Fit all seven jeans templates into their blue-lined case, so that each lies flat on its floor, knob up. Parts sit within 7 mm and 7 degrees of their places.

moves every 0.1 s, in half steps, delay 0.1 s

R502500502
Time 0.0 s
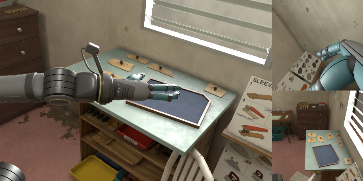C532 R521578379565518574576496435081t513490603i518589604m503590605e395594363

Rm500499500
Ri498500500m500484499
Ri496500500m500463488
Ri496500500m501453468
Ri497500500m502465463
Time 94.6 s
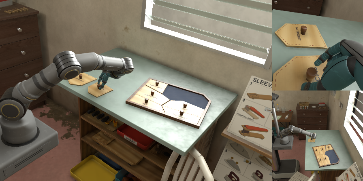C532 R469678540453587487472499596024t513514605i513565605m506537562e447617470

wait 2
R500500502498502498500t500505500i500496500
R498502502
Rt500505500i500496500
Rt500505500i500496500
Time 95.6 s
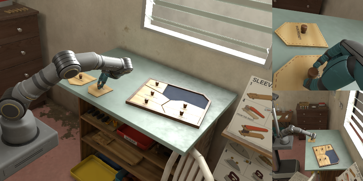C532 R469679541454588486473501596013t513522605i513558605m506537562e446617470

Rt500505500i500496500
Rt500505500i500496500
Rt500501499i500496500
Rt500504499i500498500
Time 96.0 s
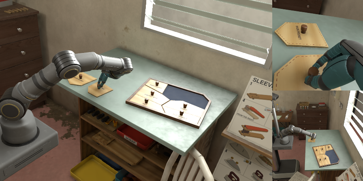C532 R469679541454588486473501596007t513526605i513554606m506537562e446617470

R502486500t501508497i501494498m500500498
R502464498t501509497i501493497m500500497
R515440491500512500500t500509498i501492498
R535424478500532500500i501492498m500500497
R560424460500556500500
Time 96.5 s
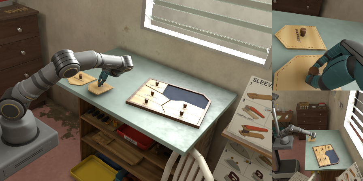C532 R469674540454588487474501597005t513528604i513553605m506537560e445615470

R581436447500576500500t501508498m500500497
R592456438500588502500
R598476434500592502500
R600490432500594500500m500500498
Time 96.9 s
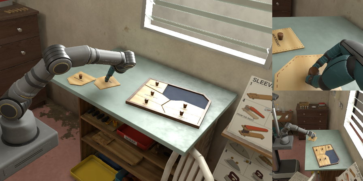C532 R480663534452588504510501599005t513528605i513553605m506537557e439608463

R600496432500594500500
R598498432500596500500
R598500434500596500500m500500498
R598500434500596500500
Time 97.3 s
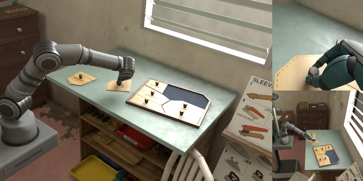C532 R497662524460587528559501580005t513528605i513553605m506537555e432603458

R596500436498596498500
R596500436498596498500
R594500438498596498500
R594500438498596498500
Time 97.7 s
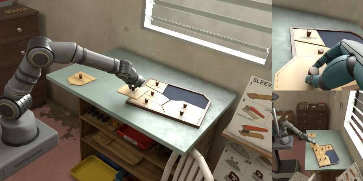C532 R513662513480587544592501538005t513528605i513553605m506537553e427600459

R593500442500594498500
R593500444500592498500
R591500446500590498500
R593498448498592498500
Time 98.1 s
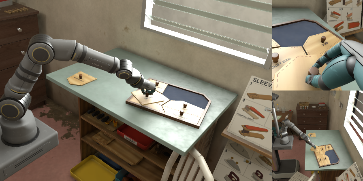C532 R529663503505587548599502486005t513528605i513553605m506537553e427600465

R595498448498594498500
R593496450496592498500
R587496455496586496500
R574500463496574496500
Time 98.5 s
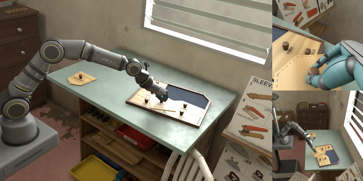C532 R545663493527587540579503439005t513528605i513553605m506537553e434607479

R558508472496560496500
R541520481496542498500
R525528488496528498500
R514528493
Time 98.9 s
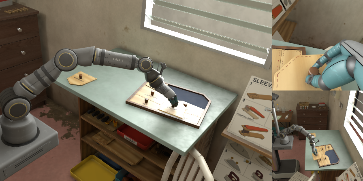C532 R556664487541587526552502414005t513528605i513553605m506537553e444621487

R506518498
R502508500500502500500
hold
R500500500
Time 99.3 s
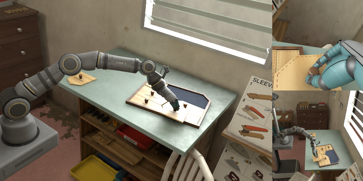C532 R558667487543588523546500411005t513528605i513553605m506537553e446625488

hold
hold
B507500500
B520499500
B534498500
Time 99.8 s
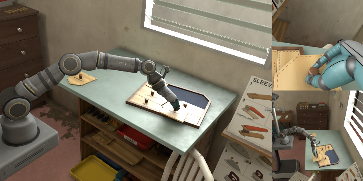C532 R559667487543587523546501411005t513528605i513553605m506537553e447625488

B546497500
B555496500
B561496501
B562496501
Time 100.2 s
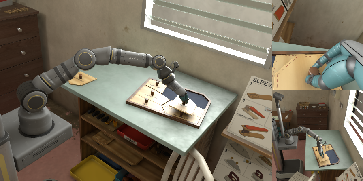C532 R573667503543588523546501411005t513528605i513553605m506537553e459625502

B559496500
B553497500
B544497500
B532498500
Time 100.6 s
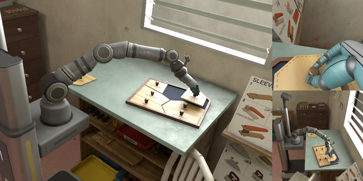C532 R588668522542588523546501411005t513528605i513553605m506537553e475625521

B518499500
hold
hold
hold
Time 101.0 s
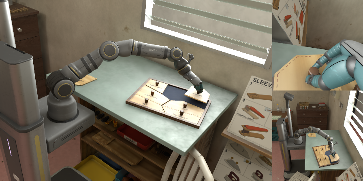C532 R592667527542588523546501411005t513528605i513553605m506537553e480625528

hold
hold
hold
R500522498500502498500
R498544498500506498500
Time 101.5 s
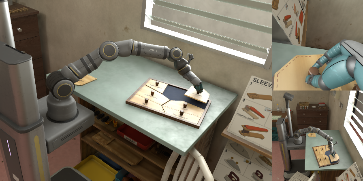C532 R592667527542588523546501411005t513528605i513553605m506537553e480625528

R498550498
R498538500
R500524500
R502514500
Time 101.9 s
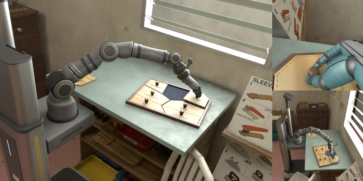C532 R592674527544587522544500410005t513528605i513553605m506537553e480627530

R504510502
R506504502
R506502502
hold
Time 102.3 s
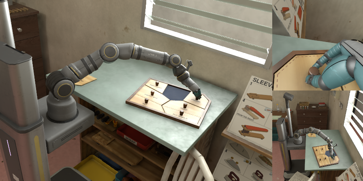C532 R593676527544587522544500410005t513528605i513553605m506537553e481628530

R502502500
hold
hold
Rt503508498m500501499
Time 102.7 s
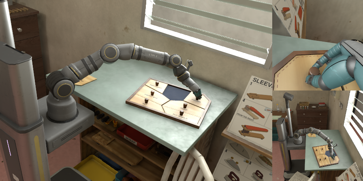C532 R593676527544587522544500410005t512528605i513553605m506537553e481629530

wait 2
R500500500500500498500t501504499i501496499
Rt499500500i500501500m500499501
R500500500502500496500t499499500
R500498500t499498500i500502500
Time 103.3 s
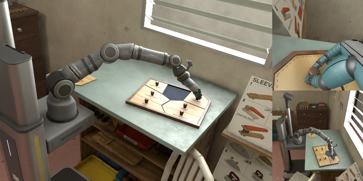C532 R593677527544587522544500410006t513527605i513554605m506537553e481628530

R500486500t500498500i500502500
R496472502t500497500i500503500
R480450507500498500500t500491500i500508500m500500503
R455434517500496500500t500489500i500509500m500500505
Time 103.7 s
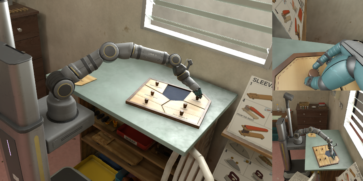C532 R593674527546586522544500410011t513524605i513557605m506537553e480627530

R418432531498494500500i500506500m500500505
R386442543498492502500m499500505
R363460550498490504500m499500504
R351474555498490504500
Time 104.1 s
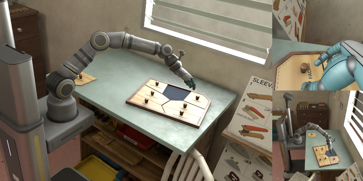C532 R580664532545586523547499412024t513514605i513564605m505537560e470616533

R347488555498490504500m500500502
R345496556498490504500
R345502556498488504500
R345502556498488506500
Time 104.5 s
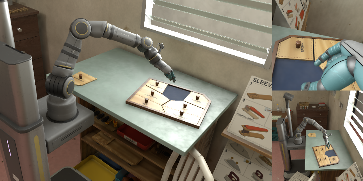C532 R555661541543587525552499415024t513514605i513565605m505537562e448603533

R349502555498490506500e421454417
R353502553496490506500
R357504553496490504500
R359506553496490504500
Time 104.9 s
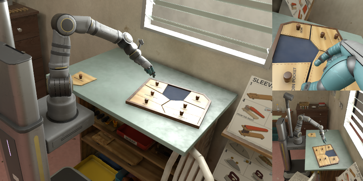C532 R530661550539588527558500418024t513514605i513565605m505537562e433595521

R357504553498490504500
R355502555498490502500
R351496555498490502500
R349496557498490502500
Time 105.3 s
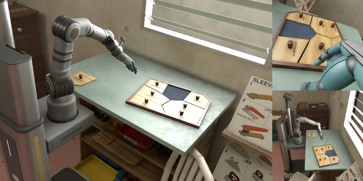C532 R506662559536589529562500422024t513514605i513565605m505537562e441593500

R347496557498488502500
R347498557496488502500
R347502557496488502500
R349510555496490504500
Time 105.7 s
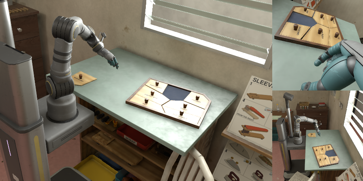C532 R482662568533590530568499426024t513514605i513565605m505537562e440593499

R361524551498490504500
R380538543498492504500
R414546531
R445546519
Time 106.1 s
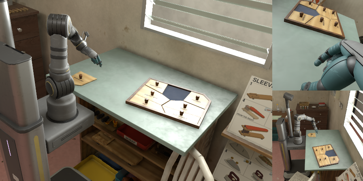C532 R460666576530590530571499430024t513514605i513565605m505537562e432592507

R473534510500498502500
R490518505
hold
hold
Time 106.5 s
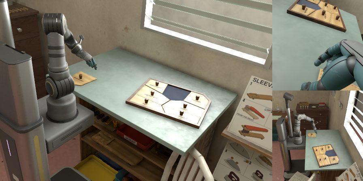C532 R454671578530591530572500431024t513514605i513565605m505537562e426593512

hold
B499500500
B491501500
B476503500
B461505500
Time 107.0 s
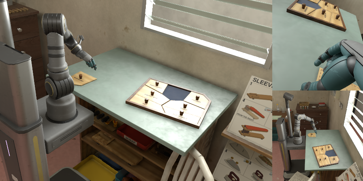C532 R453672577529591530572500431024t513514605i513565605m505537562e425593511

B453506500
B455505500
B464504500
B480503500
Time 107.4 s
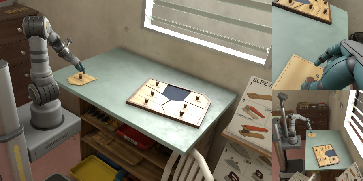C532 R439671563530591530572500431024t513514605i513565605m505537562e413593498

hold
hold
hold
hold
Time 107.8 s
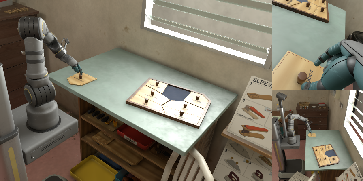C532 R438671561529591530572500431024t513514605i513565605m505537562e409593495

hold
hold
R508514506t500504500i500497500
R513528513t500506500i500495500
R517540517t500506500
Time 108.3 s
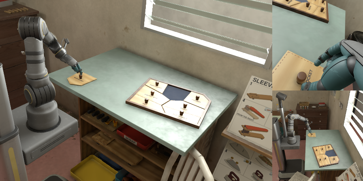C532 R438672561529591530572500431023t513514605i513564605m505537562e409593495

R515540515t500506500i500495500
R513528509t500505500i500495500
Rt500505500i500495500
R504504502t500505500i500495500
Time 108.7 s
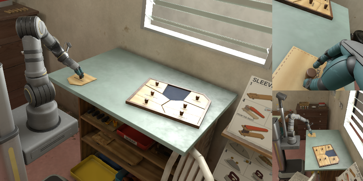C532 R440678563530591530572500431013t513522605i513558605m505537562e405594500

Rt500506500i500495500
Rt500506500i500495500
Rt500502499i500498499
Rt500506498i500494498m500500499
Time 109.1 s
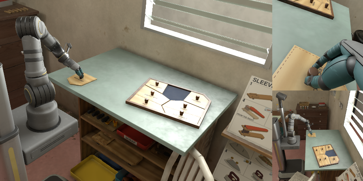C532 R440678564529591530572500431006t513526605i513553606m505537562e405595500

Rt501509497i501491497m500500497
R502488500
R504466500t501509497m500500497
R522444497m500500497
R552430491502498500500
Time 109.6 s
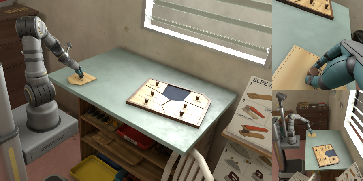C532 R440677564529591530572500431005t513527605i513553605m505537559e406594499

R589430485502496500500
R621440481m500500497
R645456475502496498500
R655472475502494498500
